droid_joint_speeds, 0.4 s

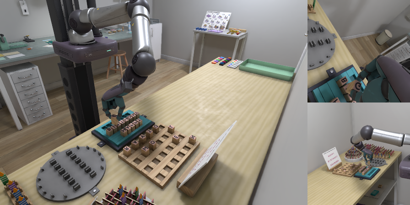R joints -16 78 -59 67 29 81 117, 542 -195 99, 1 -1 -100, -86 -52 0, 6, tips 15 31 124, 16 61 125, 7 44 63, -10 42 56, -22 42 51. Torso joints 752. Camera 1024 -537 503, -55 66 -51, 76 65 2

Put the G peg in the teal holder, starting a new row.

[0.17, 0.01, -0.03, 0.07, 0.26, 0.28, 0.48, 1.00, 0.000, 0.000, 0.000, 0.000, 0.000, 0.000, 0.000, 0.000, 0.000, 0.000, 0.000, 0.000, 0.000, 0.000, 0.000, -0.002]
